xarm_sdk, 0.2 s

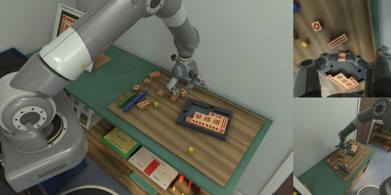R 678 149 79, 5 -1 -100, 100 -8 5, 16, tips 0 -22 157, 30 111 168, 0 18 160, -30 108 169. Camera 124 -485 805, 36 64 -68, 87 -49 0
arm.set_servo_cartesian([678.1, 148.8, 79.4, 176.9, 0.2, 85.4])
arm.set_gripper_position(91)
arm.move_thumb(0.0, -21.7, 157.4)
arm.move_index(30.3, 111.3, 168.0)
arm.move_middle(0.0, 17.9, 159.7)
arm.move_ring(-30.3, 107.8, 169.1)

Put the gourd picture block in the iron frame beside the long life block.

arm.set_servo_cartesian([682.5, 130.2, 79.2, 176.9, 0.2, 66.4])
arm.set_gripper_position(8)
arm.move_thumb(0.0, -19.7, 156.4)
arm.move_index(30.3, 115.9, 165.0)
arm.move_middle(0.0, 15.8, 158.2)
arm.move_ring(-30.3, 107.5, 169.4)
